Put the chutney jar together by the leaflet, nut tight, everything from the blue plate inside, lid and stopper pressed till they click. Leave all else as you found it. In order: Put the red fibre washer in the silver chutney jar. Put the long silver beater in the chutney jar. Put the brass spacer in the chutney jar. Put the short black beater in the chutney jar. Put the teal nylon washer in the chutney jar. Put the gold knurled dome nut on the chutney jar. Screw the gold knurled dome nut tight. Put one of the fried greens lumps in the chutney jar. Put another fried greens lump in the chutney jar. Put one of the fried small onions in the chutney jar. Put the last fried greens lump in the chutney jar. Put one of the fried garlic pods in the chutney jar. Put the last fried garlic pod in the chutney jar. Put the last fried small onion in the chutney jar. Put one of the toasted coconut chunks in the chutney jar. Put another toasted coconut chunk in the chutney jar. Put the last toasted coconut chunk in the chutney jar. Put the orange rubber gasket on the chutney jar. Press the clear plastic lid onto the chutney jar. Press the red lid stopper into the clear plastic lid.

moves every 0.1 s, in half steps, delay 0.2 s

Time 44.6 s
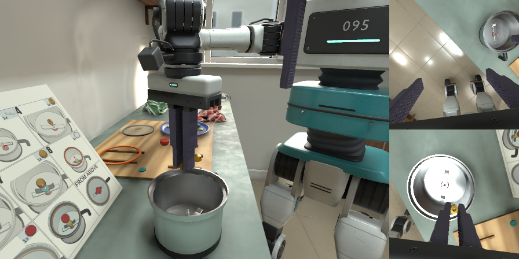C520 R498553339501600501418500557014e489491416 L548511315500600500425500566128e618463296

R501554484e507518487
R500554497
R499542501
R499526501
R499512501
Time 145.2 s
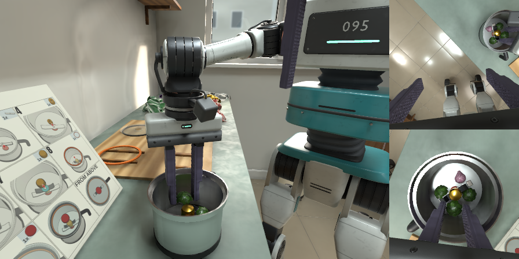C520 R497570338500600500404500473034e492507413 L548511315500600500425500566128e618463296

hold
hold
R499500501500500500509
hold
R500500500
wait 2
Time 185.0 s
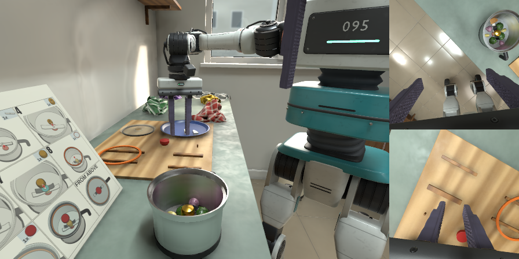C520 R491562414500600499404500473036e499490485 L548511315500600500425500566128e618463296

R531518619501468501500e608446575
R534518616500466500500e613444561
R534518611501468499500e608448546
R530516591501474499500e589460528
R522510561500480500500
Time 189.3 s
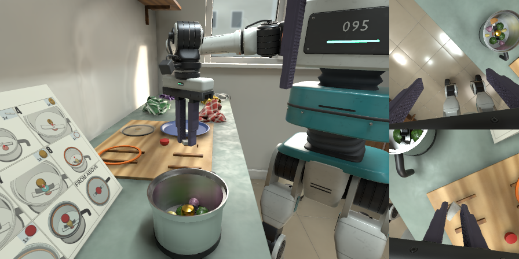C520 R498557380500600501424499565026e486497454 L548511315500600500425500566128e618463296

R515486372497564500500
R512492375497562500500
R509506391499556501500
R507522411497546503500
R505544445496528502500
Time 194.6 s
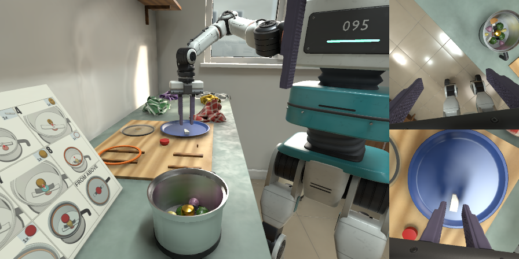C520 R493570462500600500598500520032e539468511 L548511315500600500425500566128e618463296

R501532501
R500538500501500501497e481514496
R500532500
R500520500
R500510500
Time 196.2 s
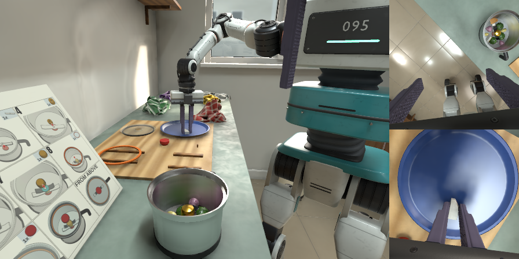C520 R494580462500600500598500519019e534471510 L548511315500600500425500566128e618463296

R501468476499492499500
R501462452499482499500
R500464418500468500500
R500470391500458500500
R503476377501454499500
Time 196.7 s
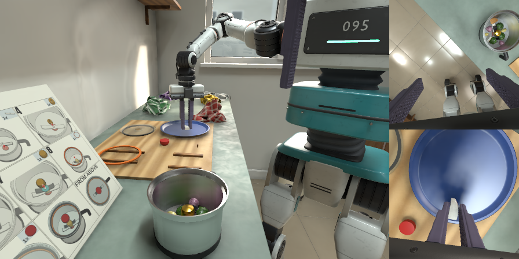C520 R494572455500600500596500529019e534470510 L548511315500600500425500566128e618463296

R501478373500452500500
R502478371500450500500
R502476371500450500500
R501476370499452499500
R501476370497452500500e425552384
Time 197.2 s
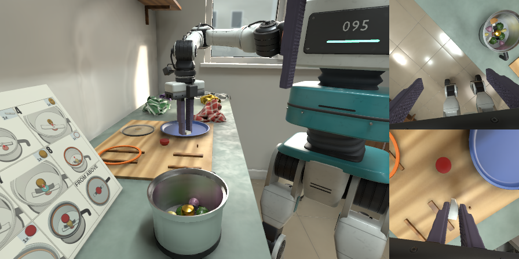C520 R494565420500600501573499568019e508483496 L548511315500600500425500566128e618463296

R502476371499450501500
R501476373499450501500
R502478371500450500500
R501476370499452501500
R502478368497452500500
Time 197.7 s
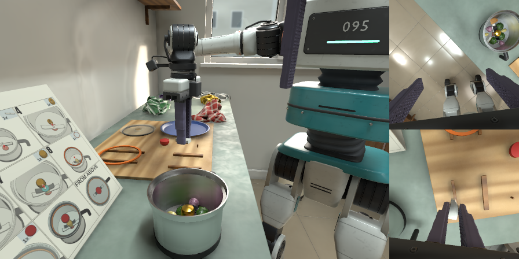C520 R495558385500600501534499594019e489497463 L548511315500600500425500566128e618463296

R502482371497450500500
R501486370499450501500e512488375
R501492373499452501500
R501504384499458501500
R501520405497466503500
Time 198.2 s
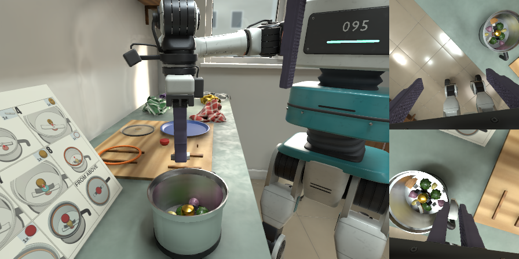C520 R495553348501600501487499599019e487498425 L548511315500600500425500566128e618463296

R495542438496478502500
R489562468497488500500
R481568485
R478560491
R481542494
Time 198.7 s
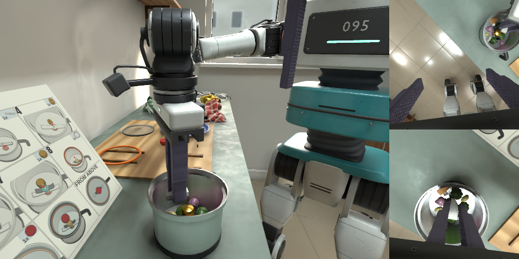C520 R494563330501600501464499593019e495500404 L548511315500600500425500566128e618463296

R488526495
R494512497
R497504500499500501500
hold
hold
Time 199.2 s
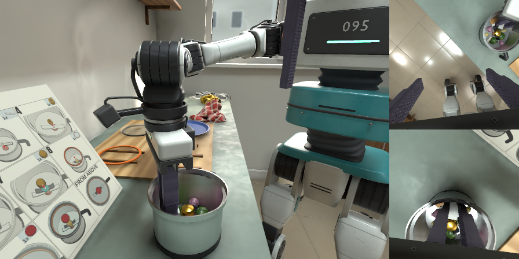C520 R491571328501600500464500593019e496504403 L548511315500600500425500566128e618463296

R500500500500500500509
hold
hold
hold
R500498500
R500484500
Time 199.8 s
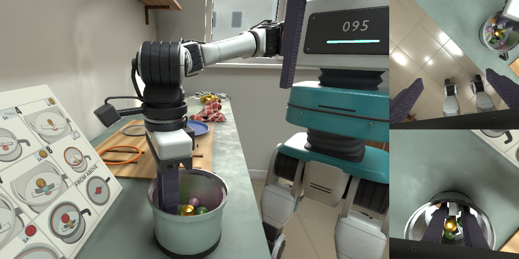C520 R491571329500600500464500593028e496504404 L548511315500600500425500566128e618463296

R500466500
R499444501e493468502
R495428509
R481432529
R467452554500500500540
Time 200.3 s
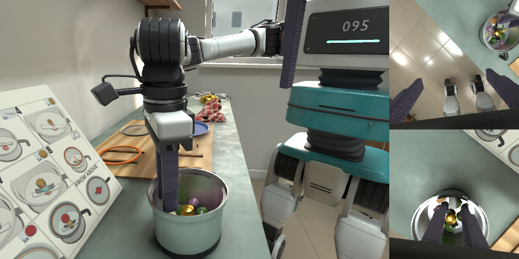C520 R490562329500600500464500593028e495501404 L548511315500600500425500566128e618463296

R450478577500500500540
R438498596500500500540
R433512604501500499540e474500599
R435518606501500499523
R434524603
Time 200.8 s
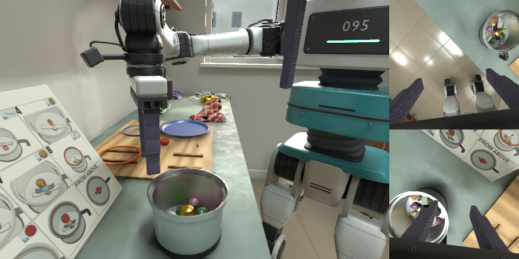C520 R478554348499600499464501593068e488497420 L548511315500600500425500566128e618463296

R434532603
R434538603
R436538601
R434536600
R434536600
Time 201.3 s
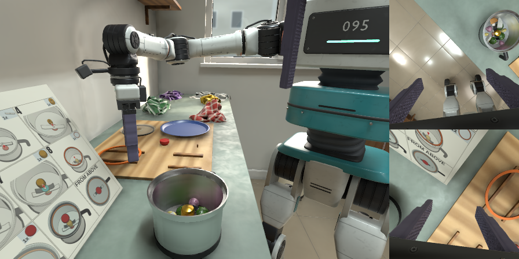C520 R460562377500600499464501593088e486498446 L548511315500600500425500566128e618463296

R438536596e512494555
R444534587e510492542
R459524565
R473516543
R488506519
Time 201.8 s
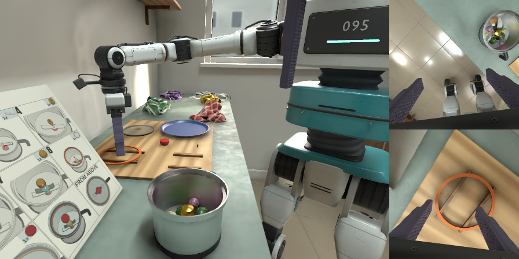C520 R443572403500600500464501593088e489498462 L548511315500600500425500566128e618463296

R496500504
hold
R500500500
R500502500
R500508500
R501514499
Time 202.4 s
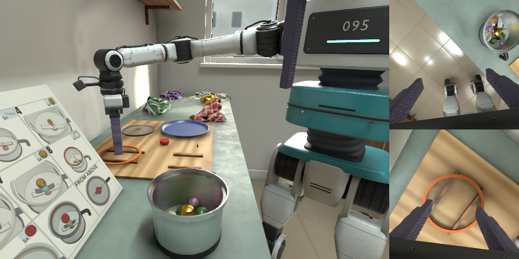C520 R441573406500600500464500593088e489498464 L548511315500600500425500566128e618463296

R503522500
R501526501
R500520500
R499512499500500500516
R500506500
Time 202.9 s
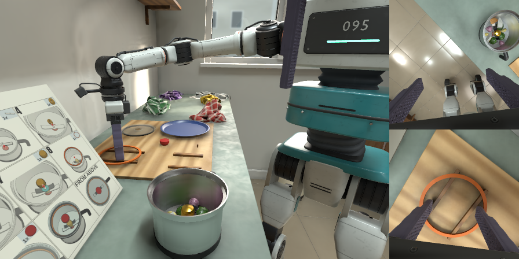C520 R441578407500600500464500593088e489499464 L548511315500600500425500566128e618463296

hold
hold
hold
hold
hold
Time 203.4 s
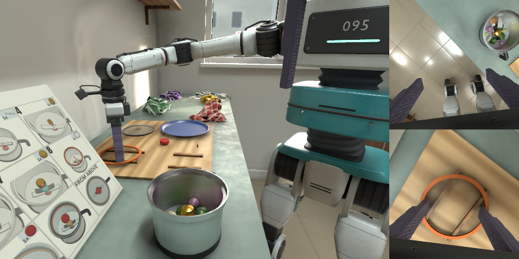C520 R441579406500600500464500593101e489500463 L548511315500600500425500566128e618463296

hold
R500492500
R501480499
R509464487
R522456471
R539456449
R557458427
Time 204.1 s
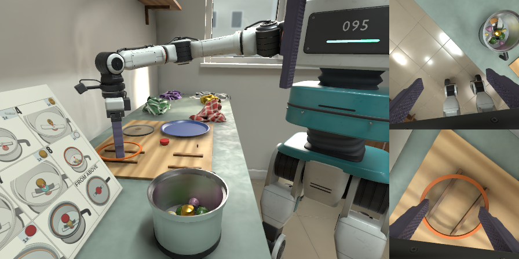C520 R443574405500600500464500593101e489499464 L548511315500600500425500566128e618463296

R568460413
R572462408e487494447
R572462405
R573462404
R576466404
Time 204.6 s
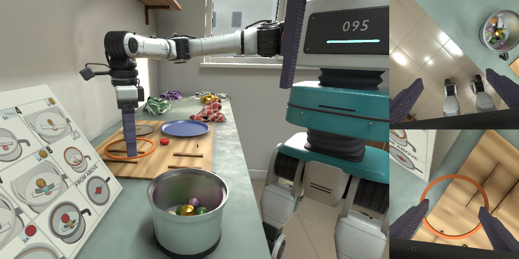C520 R459562383499600500464500593101e487498455 L548511315500600500425500566128e618463296

R574470405
R574478405500500500500
R576486404e509496408
R576492401e516494403
R574496402e523496404
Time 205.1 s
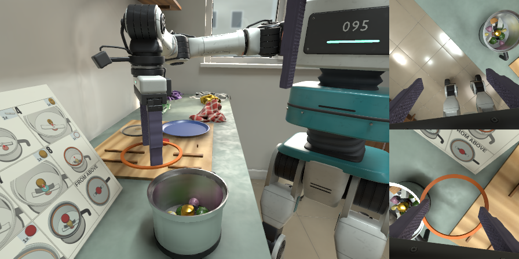C520 R480554356499600501464499593101e486498433 L548511315500600500425500566128e618463296

R566502414
R555508431
R535512456
R518512478
hold
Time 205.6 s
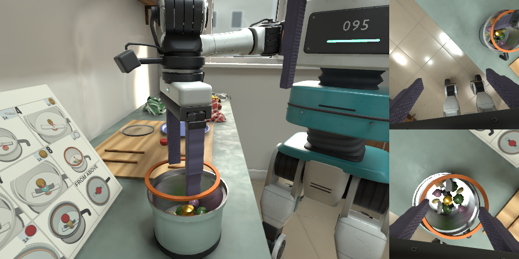C520 R498555334500600501464499593101e492497409 L548511315500600500425500566128e618463296

R500502500
hold
R500500500
hold
R500504500
R500506500
R500508500
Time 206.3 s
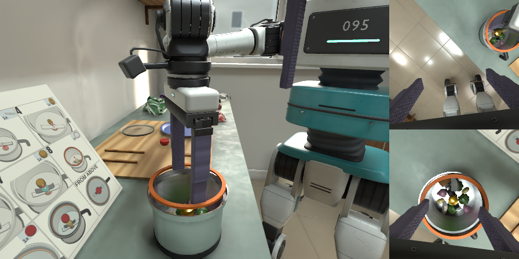C520 R499556332500600500464500593101e493498406 L548511315500600500425500566128e618463296

R501508499
R501508499
R499508499
R500508500
R500508500
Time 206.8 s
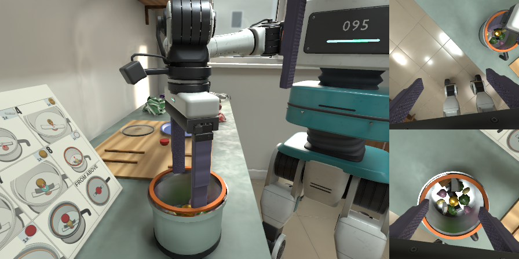C520 R499558332500600500464500593101e494499406 L548511315500600500425500566128e618463296

R500508500
R499508501
R500506500
R500504500
R500504500
